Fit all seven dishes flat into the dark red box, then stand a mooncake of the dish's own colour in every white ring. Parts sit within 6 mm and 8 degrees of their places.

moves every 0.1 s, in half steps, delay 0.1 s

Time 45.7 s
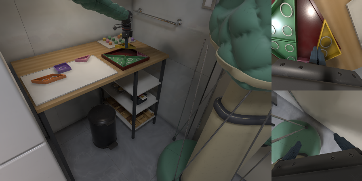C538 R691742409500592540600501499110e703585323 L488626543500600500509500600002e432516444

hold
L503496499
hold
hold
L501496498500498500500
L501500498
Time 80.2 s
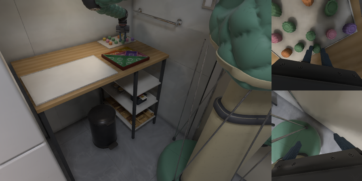C538 R691742409500592540600501499110e702585323 L477632593500600500600500495028e449533478

L508444463
L511460430
L518478399e458464433
L521492375
L524496363
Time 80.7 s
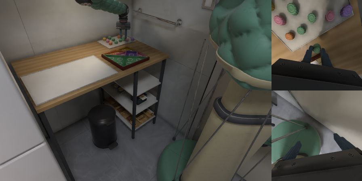C538 R691742409500592540600501499110e702585323 L480622577500600500600500495028e441526467

L525498357
L527498353
L526498350
L527498353
L525498352
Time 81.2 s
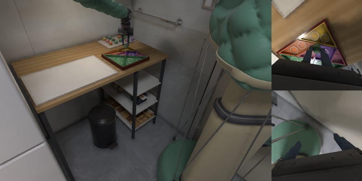C538 R691742409500592540600501499110e702585323 L486622544500600501600500495028e432515443

L526498355
L525498364
L525498373
L517506401
L511520430
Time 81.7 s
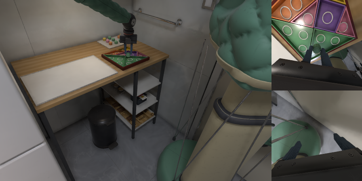C538 R691742409500592540600501499110e703585323 L493622505500600501600500495028e427501423

L510524460
L505512484
hold
hold
hold
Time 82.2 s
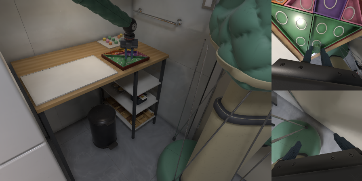C538 R691742409500592540600501499110e702585323 L494626497500600500600500495028e427498420

hold
hold
L502500501
hold
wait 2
L503510499
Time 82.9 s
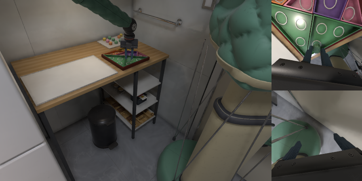C538 R691742409500592540600501499110e703585323 L494626498500600500600500495028e427499420

L501524498
L501526498
L500518500
L503510499
L503506499
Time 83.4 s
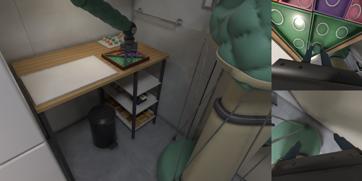C538 R691742409500592540600501499110e702585323 L493631498500600500600500495028e427501422

hold
hold
hold
L502498501500500500512
hold
hold
